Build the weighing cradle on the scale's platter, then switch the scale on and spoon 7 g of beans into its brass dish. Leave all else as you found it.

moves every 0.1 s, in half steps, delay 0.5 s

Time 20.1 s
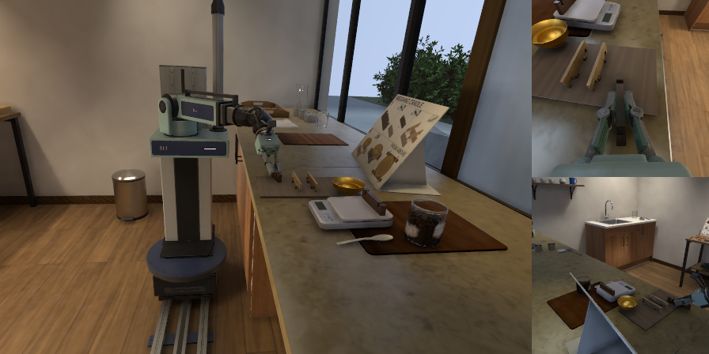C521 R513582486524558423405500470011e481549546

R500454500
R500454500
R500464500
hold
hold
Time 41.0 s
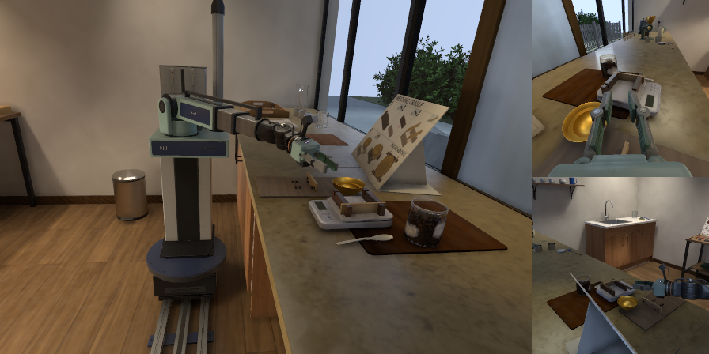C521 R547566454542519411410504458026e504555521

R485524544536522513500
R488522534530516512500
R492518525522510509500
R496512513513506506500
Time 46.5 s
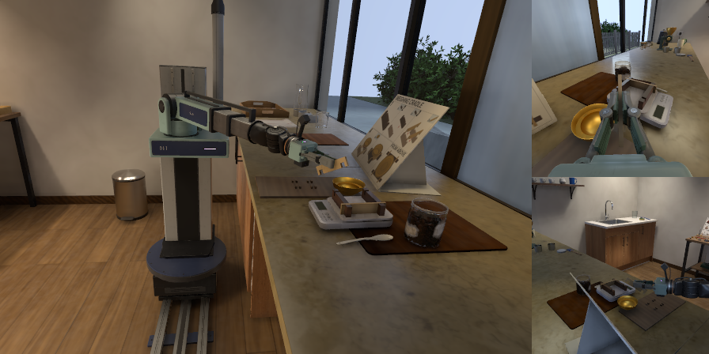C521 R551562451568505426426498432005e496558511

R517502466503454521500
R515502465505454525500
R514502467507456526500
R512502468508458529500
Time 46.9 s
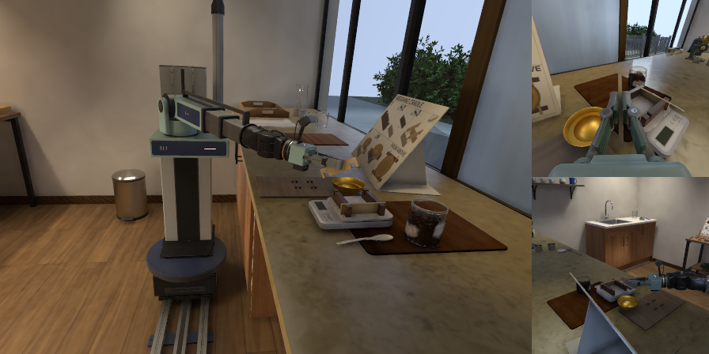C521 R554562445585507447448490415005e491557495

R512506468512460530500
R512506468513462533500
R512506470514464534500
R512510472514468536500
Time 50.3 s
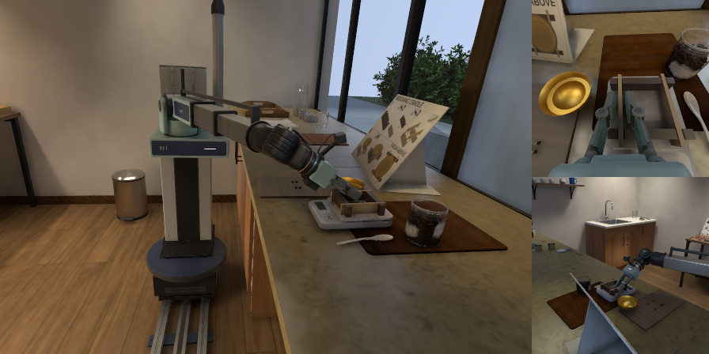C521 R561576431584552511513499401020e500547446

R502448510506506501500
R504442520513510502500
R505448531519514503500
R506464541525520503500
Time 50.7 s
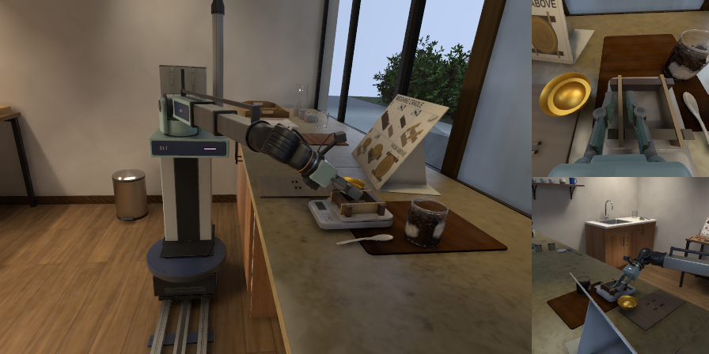C521 R561574431585552511513499401020e500545446

R508484546527524504500
R508502546527524504500
R507516539523518503500
R506522528517514502500
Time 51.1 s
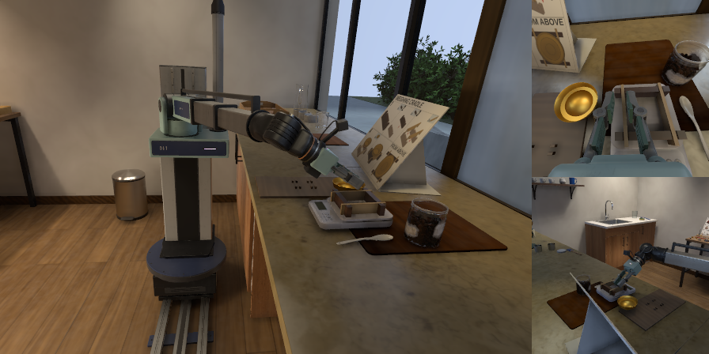C521 R561566433585552510509505400020e501538449

R503520517511508501500
hold
hold
R500502500
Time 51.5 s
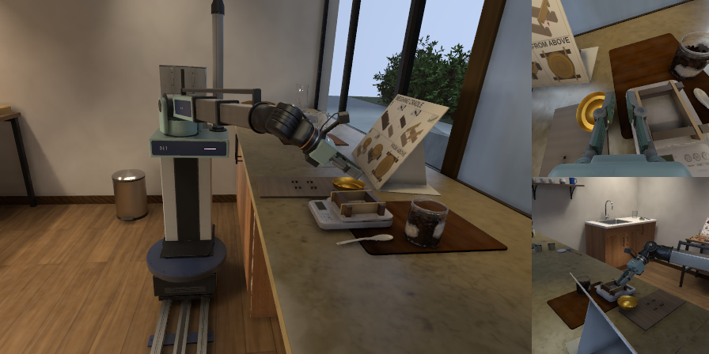C521 R562565441584553507496519402020e501536458

hold
hold
R502508501
R501516503
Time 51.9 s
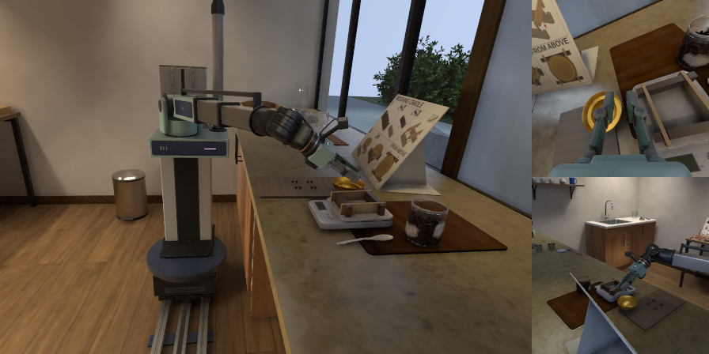C521 R563567443584553507493524403020e501539460

R504530506501500498500
R505540509
R504542511
R502538510501500498500
R501526507
R500518504
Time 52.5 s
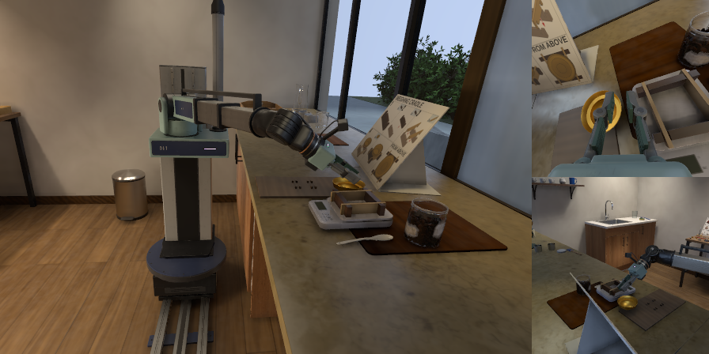C521 R563569443584553507493524403020e502541460

R501510503
hold
hold
R500500500500500500480
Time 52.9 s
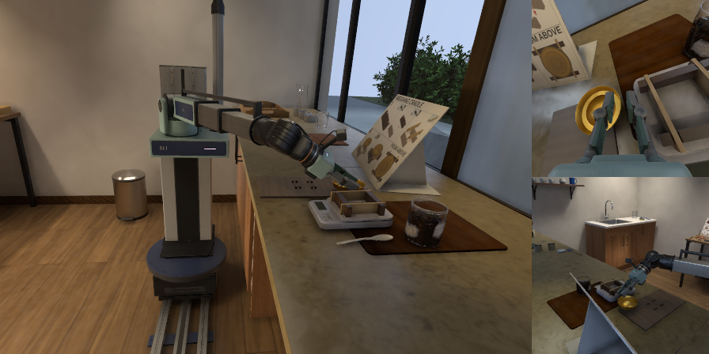C521 R563575444585552507493525403020e502546462

hold
hold
hold
hold
hold
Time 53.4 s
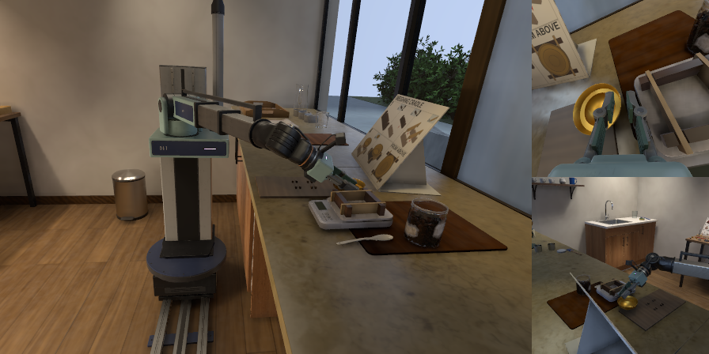C521 R563577445585552507493525403020e502548462

R500496500
R500490500
R500474500
R500456500
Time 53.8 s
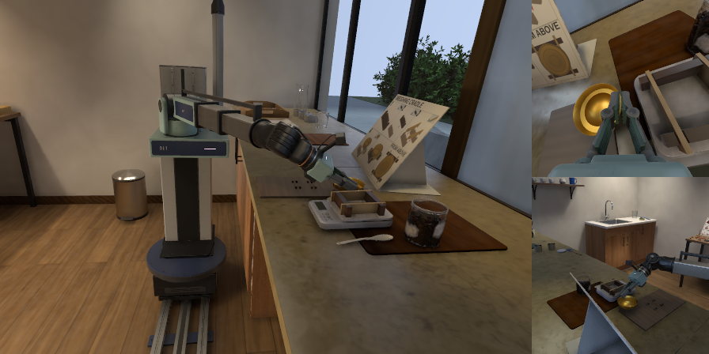C521 R563576445585552507493525403002e502548462

R500444500
R500444500
R500456500
hold
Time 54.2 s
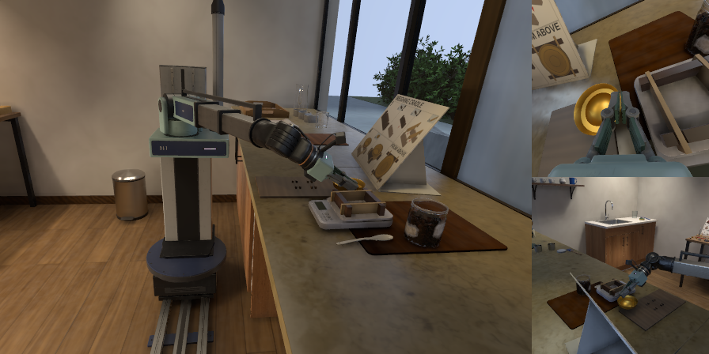C521 R563575445585552507493525403002e502546462

hold
R500496500
hold
hold
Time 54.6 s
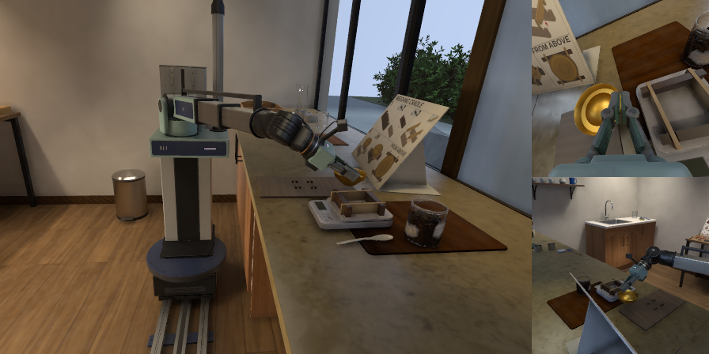C521 R563567445585552507493525403002e502539462

R499492493
R496486480503500499500
R494476454
R490470430504500497500
R487470404504500497500
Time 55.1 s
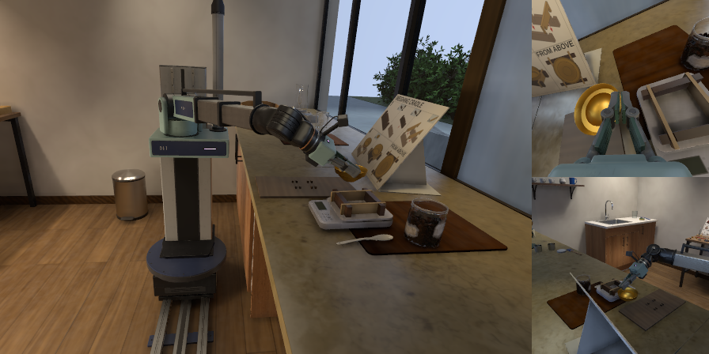C521 R563565445585552507493525403002e502538462

R484476387504500496500
R484488378504500496500
R484500380504500496500
R484516396504500496500
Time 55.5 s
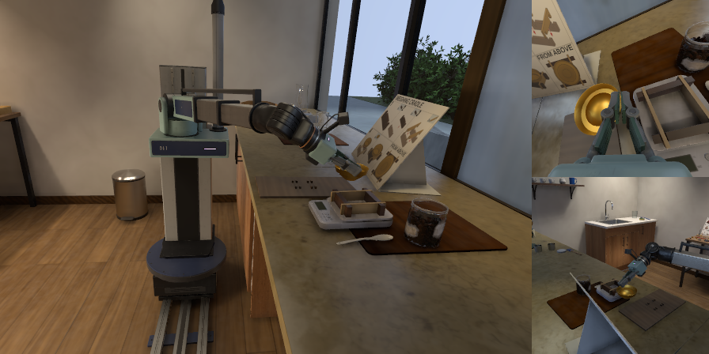C521 R563562439585552508493526404002e501535456

R487530418
R493540447
R499544470
R500540487
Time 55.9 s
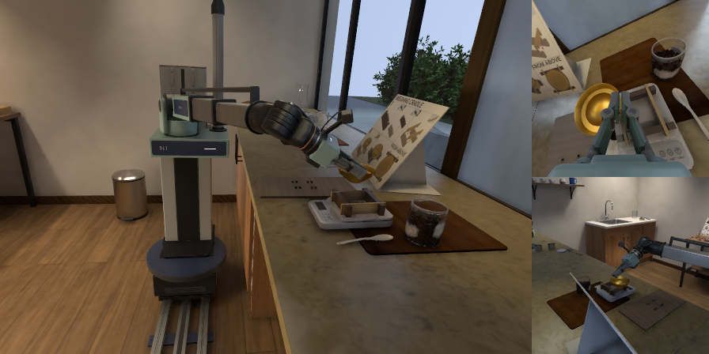C521 R560559421586549509494528404002e499534438

R500532496
R501522498
R500512500
hold
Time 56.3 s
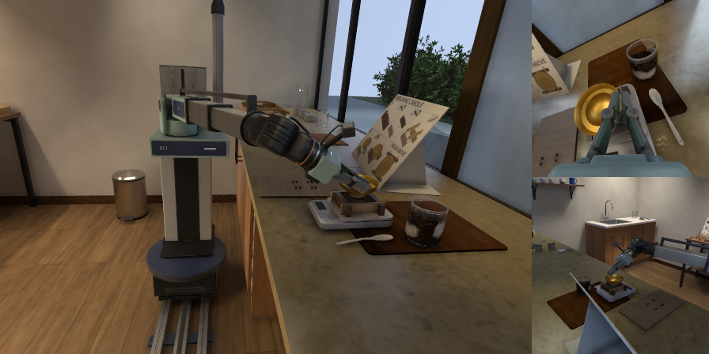C521 R559565410587548510494530405002e498539427

R500506500
hold
hold
R500506500502500501510
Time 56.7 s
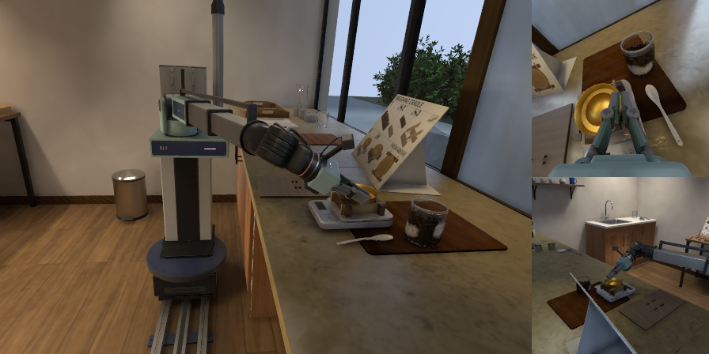C521 R559569409587548509494529405002e498543426

R500506500502500501508
hold
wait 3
R501496498
R499488497
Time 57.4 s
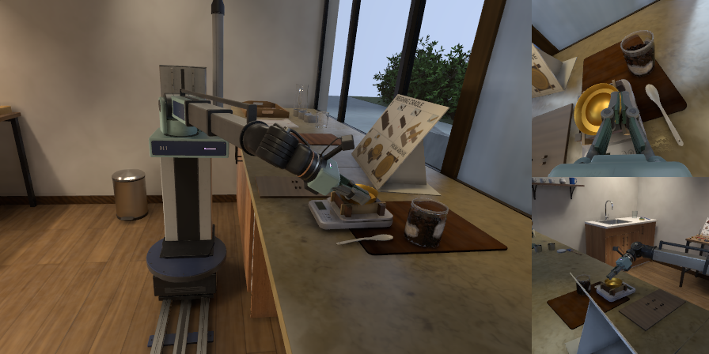C521 R559570409587548510494530405013e498544426

R495478497497498501497
R487466500493496501500
R472460506486492502494
R454462515479488503500
R441480524471484504494
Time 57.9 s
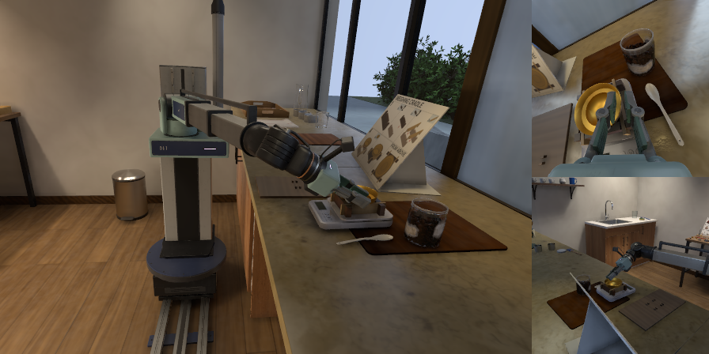C521 R559570409587548510494530405014e498543426

R431504531467480504500
R433530532466480501500
R440550526470482501500
R454558520478486500500
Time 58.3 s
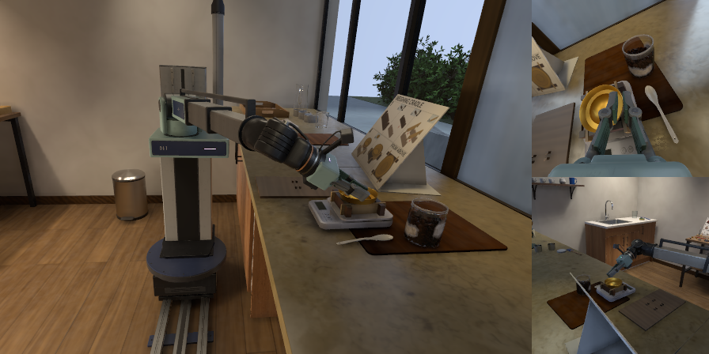C521 R556564409586549510496526403006e495537427

R471552513486492502500
R485538508
R494522504497498501500
hold
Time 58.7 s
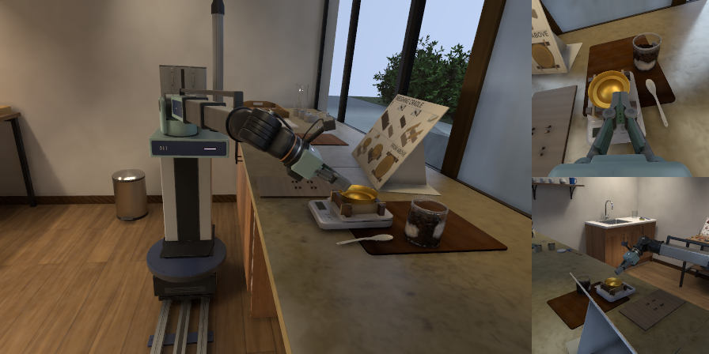C521 R546565414585552509506508401000e486538432

hold
R500500500
hold
R500500500
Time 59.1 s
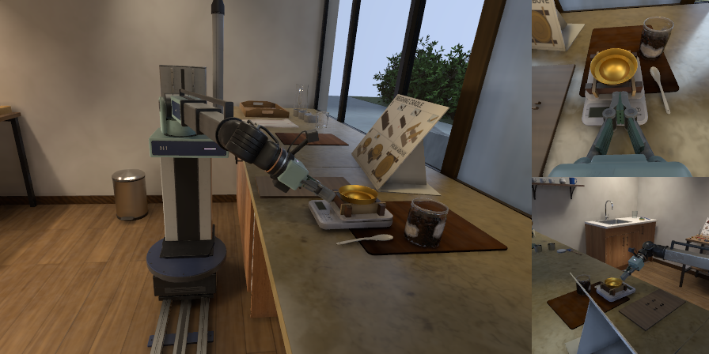C521 R541573416584553509511500401000e483544434

R500508500
R500518500
R500528500
R500532500
R500528500
R500520500
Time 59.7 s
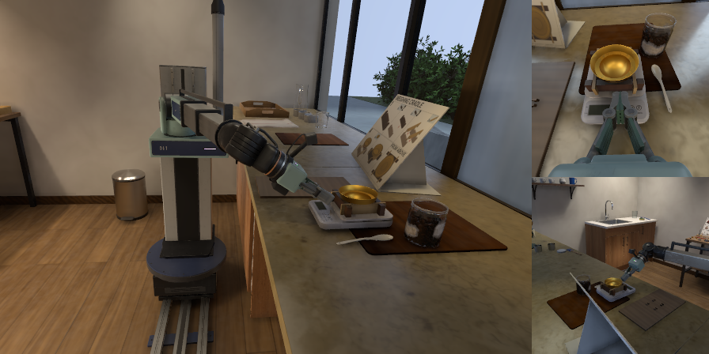C521 R541574416584553510511500401000e483545434

hold
hold
hold
R500496500
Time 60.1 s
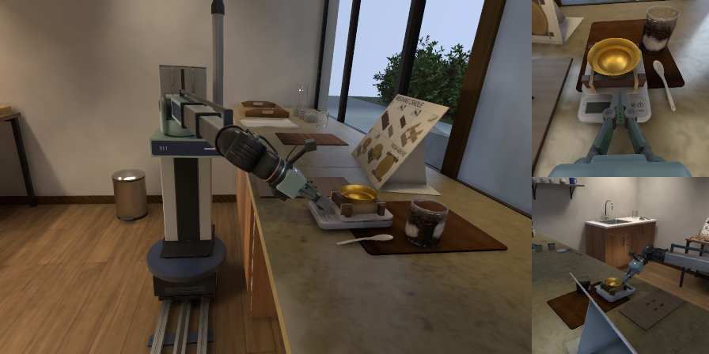C521 R541579416584553510511500401000e483549434

R501488498500500500510
R502472492500498500506
R505456480500498500511
R511446461500496500500
R517446439500494500517
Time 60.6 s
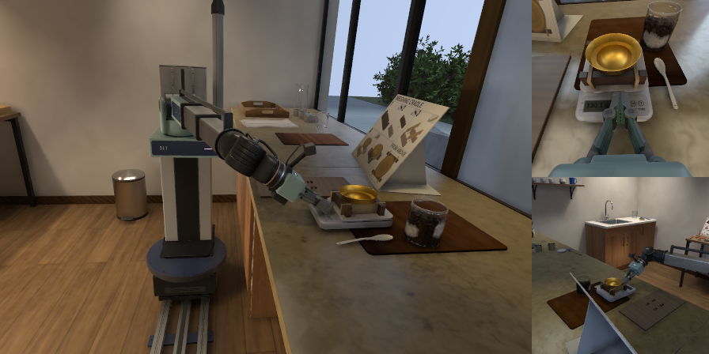C521 R541580416584553509511500401000e483550434

R526464417500492500500
R530486403500492500504
R528512407500492500500
R524530420501494498500
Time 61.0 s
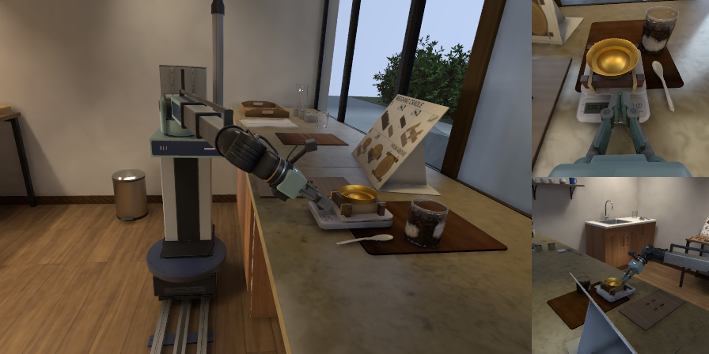C521 R541574414584553510512500401003e484544431

R517536444
R511532465500498500500
R506522483500498500500
hold
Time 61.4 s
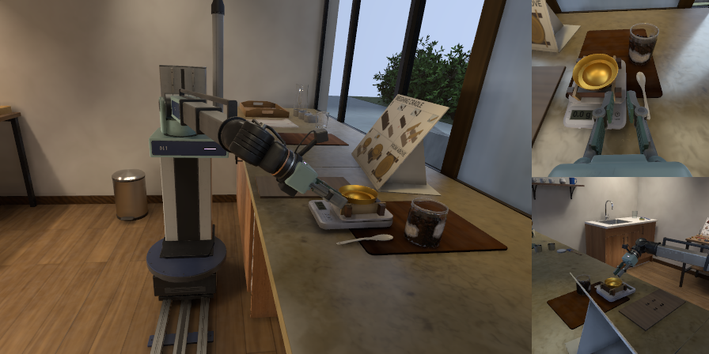C521 R545570402583553514516500401022e489541415

hold
hold
hold
R500506500
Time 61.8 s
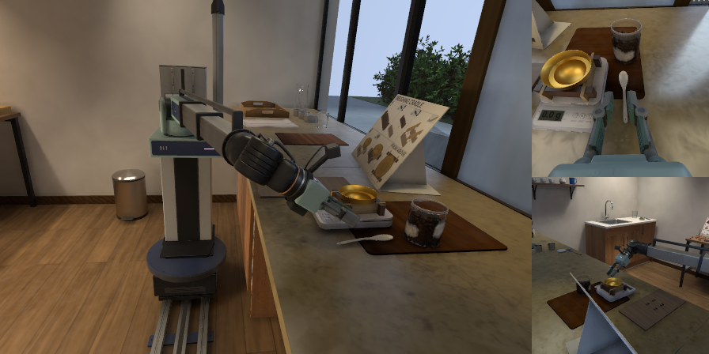C521 R548575392583553516519500402022e491546406

R501516498
R501530498
R502540496
R502540496
R501536498
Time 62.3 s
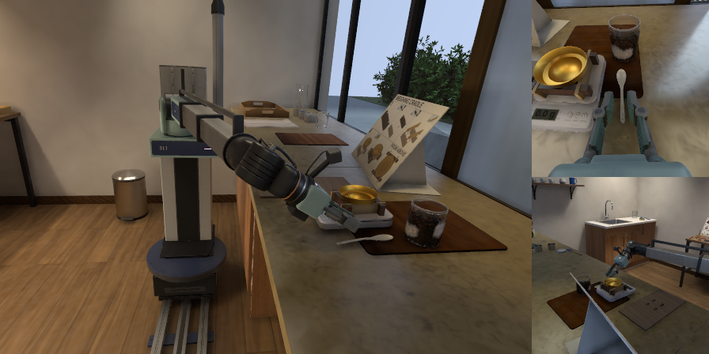C521 R548576392583553516519500402022e491546406

R501528498
R500520500
hold
hold
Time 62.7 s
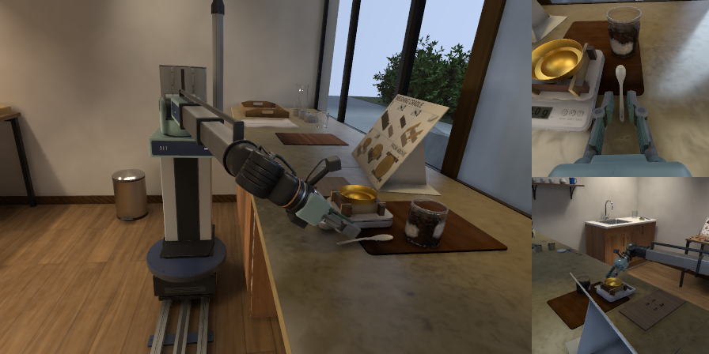C521 R548581392583553516519500402022e491551405

hold
R500500500500500500478
hold
hold
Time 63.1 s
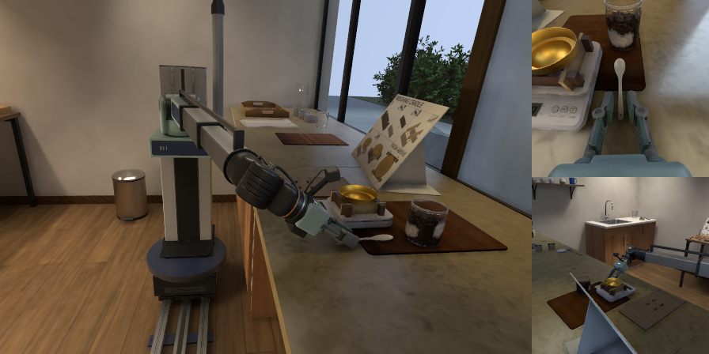C521 R548585391583553516519500402022e492555405

hold
hold
hold
R500496500
R500492500
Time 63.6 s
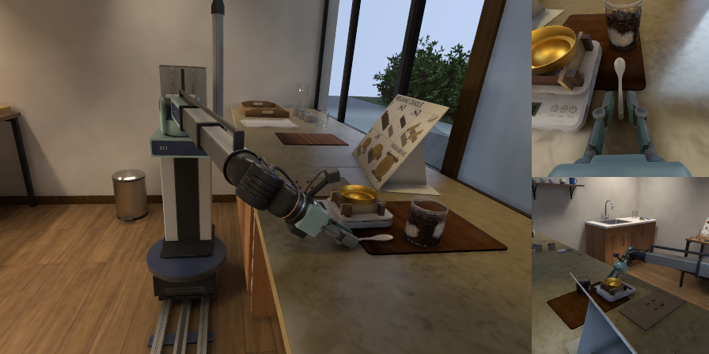C521 R548585391583553516519500402007e492555405

R500480500
R500464500
R500448500
R500434500
R500436500
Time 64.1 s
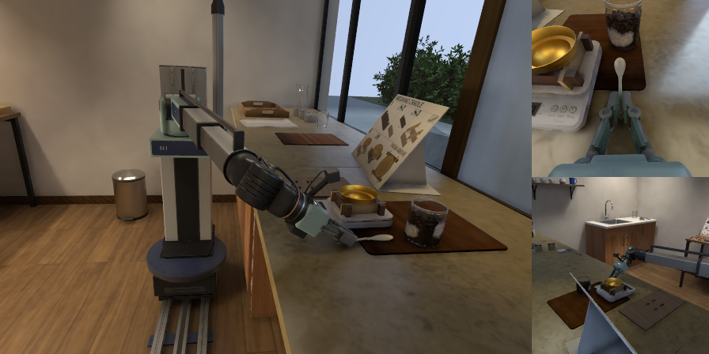C521 R548585391583553516519500402006e492554405

R500446500
R500464500
hold
hold
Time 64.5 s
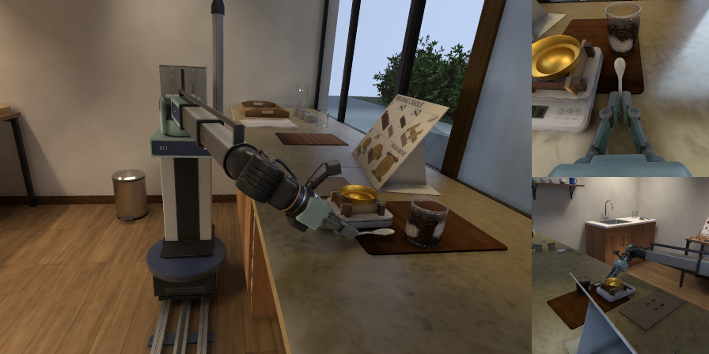C521 R548579391583553516519500402006e492548405

hold
hold
B502500500
B509500500
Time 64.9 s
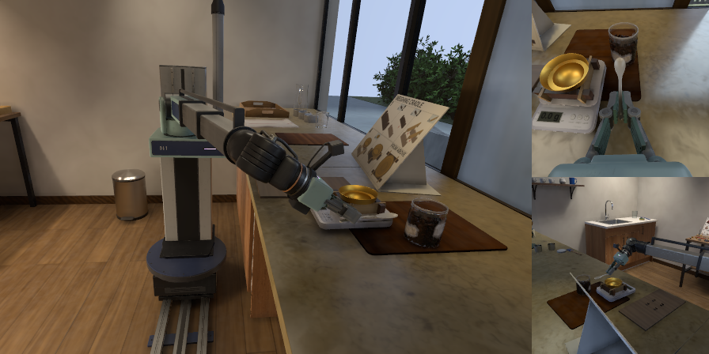C521 R548571391583553516519500402006e492542405

B523500500
R501502498 B539500500
B551500500
B556500500
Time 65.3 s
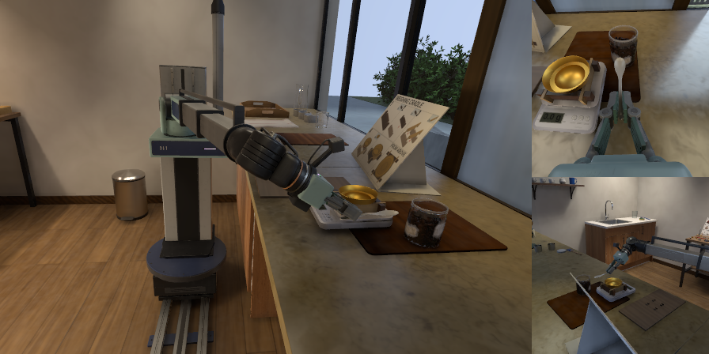C521 R548570391583553516519500402006e492541405

B554500500
B546500500
B533500500
B517500500
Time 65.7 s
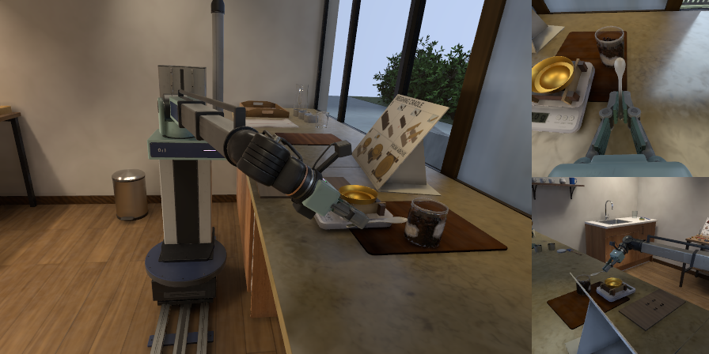C521 R550570377583553516519500402006e493541391

hold
hold
hold
hold
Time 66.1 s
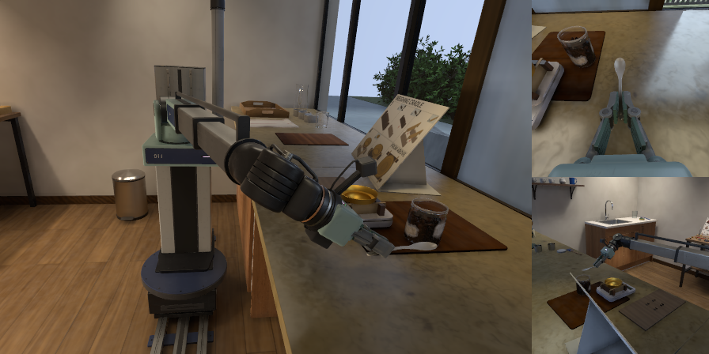C521 R553570357583553517519500402006e496541371

hold
R502488501497502496500
R503474504495504493500
R505452507489508486500
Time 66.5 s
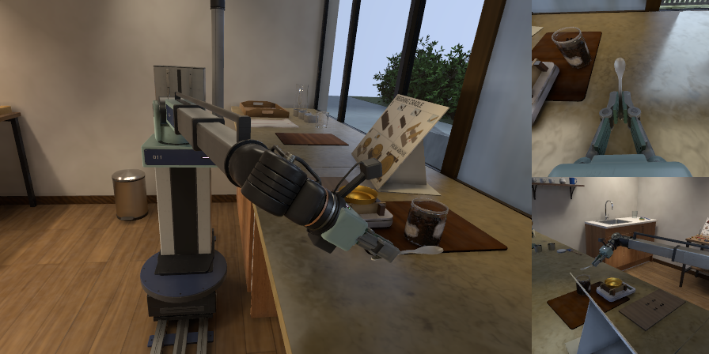C521 R553570357583553516519500402006e496541370

R509438513484514479500
R512434517480520472500
R514438521478524467500
R515446523478528464500
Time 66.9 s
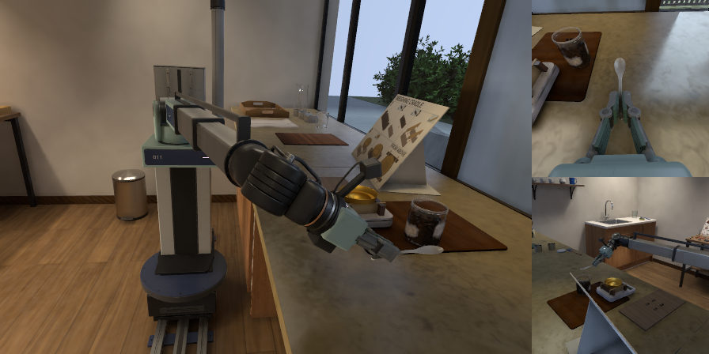C521 R553569357584552515518499402006e496541371

R517452524478530463500
R518458527480532463500
R518462527484534465500
R520466528486538466500
